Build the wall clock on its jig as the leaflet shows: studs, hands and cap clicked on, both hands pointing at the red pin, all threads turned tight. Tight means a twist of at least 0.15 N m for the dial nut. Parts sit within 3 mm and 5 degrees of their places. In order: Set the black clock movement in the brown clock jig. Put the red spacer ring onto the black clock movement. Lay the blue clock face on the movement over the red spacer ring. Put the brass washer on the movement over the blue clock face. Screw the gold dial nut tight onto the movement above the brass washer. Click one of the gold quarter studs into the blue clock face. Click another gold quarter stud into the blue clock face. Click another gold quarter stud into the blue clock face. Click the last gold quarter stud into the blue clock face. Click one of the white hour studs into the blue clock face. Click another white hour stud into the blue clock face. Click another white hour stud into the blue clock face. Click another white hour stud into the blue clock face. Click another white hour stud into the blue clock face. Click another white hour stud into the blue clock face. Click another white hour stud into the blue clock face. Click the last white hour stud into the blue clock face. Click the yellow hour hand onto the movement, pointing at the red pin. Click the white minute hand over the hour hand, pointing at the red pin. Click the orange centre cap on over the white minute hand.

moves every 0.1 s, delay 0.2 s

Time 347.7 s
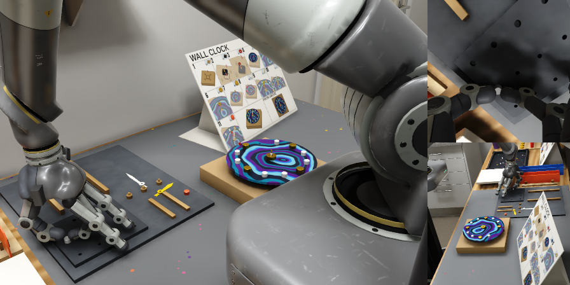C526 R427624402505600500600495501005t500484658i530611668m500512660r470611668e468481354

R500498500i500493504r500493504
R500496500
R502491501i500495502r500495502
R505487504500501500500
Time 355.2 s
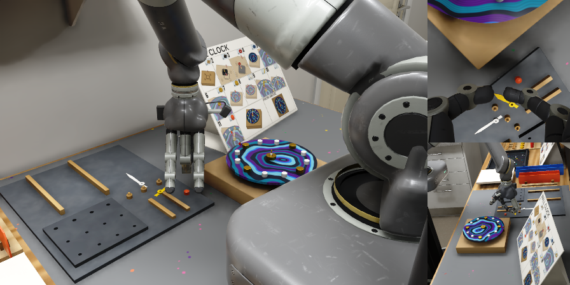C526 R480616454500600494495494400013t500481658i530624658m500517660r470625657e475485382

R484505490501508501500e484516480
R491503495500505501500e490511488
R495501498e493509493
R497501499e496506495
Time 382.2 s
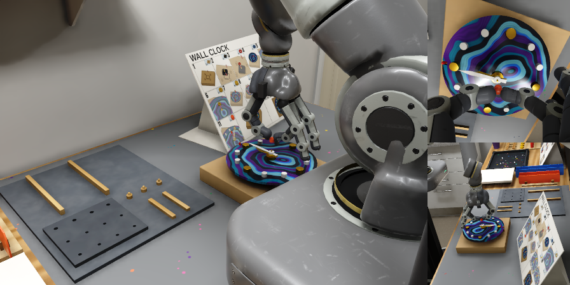C526 R534600461503600498582497443006t500484658i530595676m500512660r470594676e500468394

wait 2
R500504500
R500509500
R499511501
R499511500
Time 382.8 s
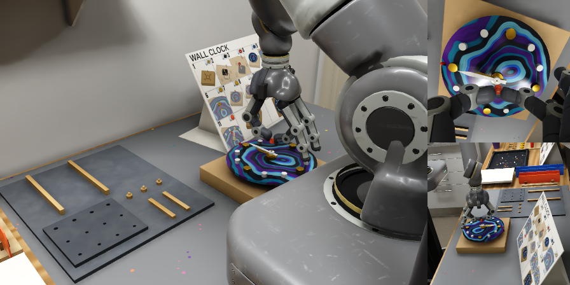C526 R534601461503600498582496443006t500484658i530595676m500512660r470594676e500468394

R500509500
R500506500
R500504500
R500503499
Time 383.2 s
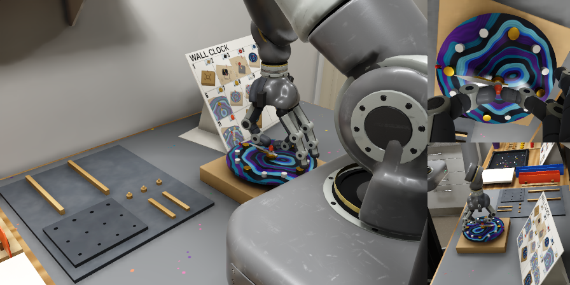C526 R533606462503600498582496443006t500484658i530595676m500512660r470594676e499471397

R500504500
R500505500
R500506500
R500507500
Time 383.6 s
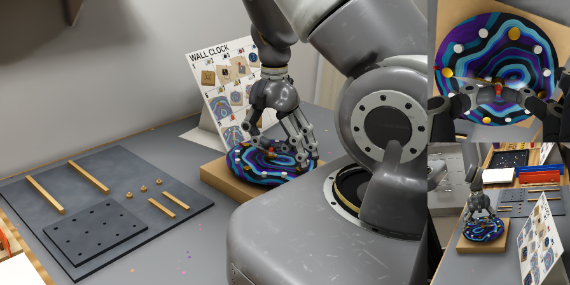C526 R533607462503600498582497443006t500484657i530595676m500513659r470594676e499471397

R500506500t500503499i500502499m500495499r500503499
Ri500505498r500505497
R500503500i500506497r500506497
R500502500
R500500500i500504498r500504498
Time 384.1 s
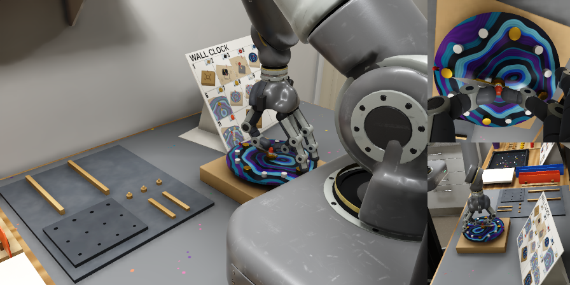C526 R533607462503600498582497443006t500484657i530596675m500513659r470597675e499472398

R500499500
R500499500
hold
hold
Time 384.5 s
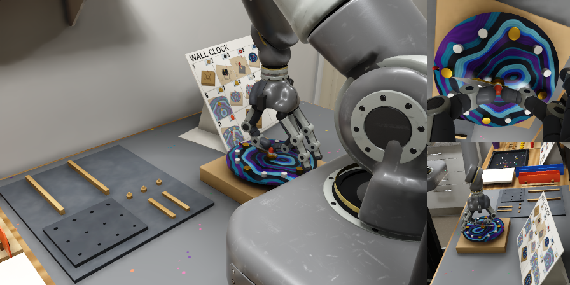C526 R534607462503600498582496443005t500484658i530602673m500513660r470602673e499472397

Rt500502499m500498499
Rt500500499m500500499
Rt500498500m500502500
Rt500497500m500503500
Rt500496500m500504500
Rt500498500i500507496m500503500r500507496
Ri500514491r500513492
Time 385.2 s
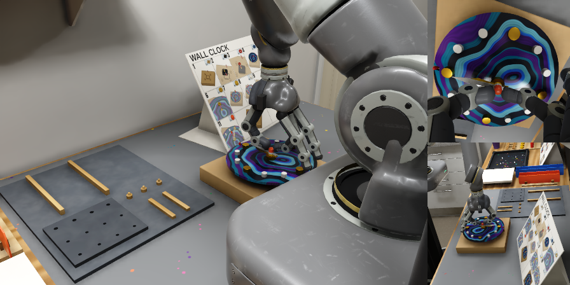C526 R534607462503600498582496443009t500482658i530603672m500515660r470602672e499471397

Ri500516489r500517489
R500497500i500514490r500514490
R500491500i500509493r500509493
R500481500i500505496r500505496
